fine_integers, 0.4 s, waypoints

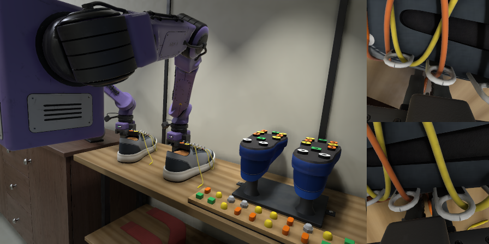R 539 -27 812, 1 0 -100, -100 -6 -1, 16. L 494 253 813, 0 0 -100, -92 -39 0, 16. Base. Camera -131 -578 1124, 77 61 -17, 63 -78 5
53858,-2676,81232,-22814,21536,-59,1568,49374,25290,81273,26170,-17349,46,1562,0,0,0

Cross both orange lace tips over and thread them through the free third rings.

53957,-2620,81193,-22931,21415,-58,0,49382,25301,81123,26262,-17204,43,0,-1,0,0
